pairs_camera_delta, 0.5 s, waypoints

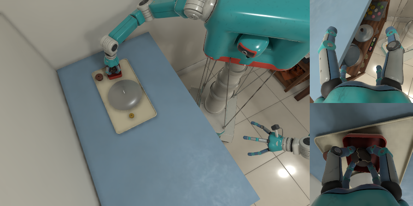R -253 -200 1137, -11 45 89, 86 49 -14, 36, tips 0 -27 123, 23 0 123, 0 23 122, -26 0 123. L 455 167 883, -68 -3 73, 15 -98 10, 126, tips 0 73 123, 73 0 123, 0 -73 123, -73 0 123. Base. Camera 965, -6 -42 -91

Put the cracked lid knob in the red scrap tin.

R: position x=+0 y=+3 z=+6 rotation rx=-0.1 ry=-0.1 rz=+0.1 grip=-15 thumb thumb_x=+0 thumb_y=+10 thumb_z=-4 index index_x=-14 index_y=-1 index_z=-6 middle middle_x=-1 middle_y=-11 middle_z=-4 ring ring_x=+16 ring_y=-1 ring_z=-6 | L: position x=+0 y=+0 z=+0 | base forward=+0 left=+0 turn_left=+0.0
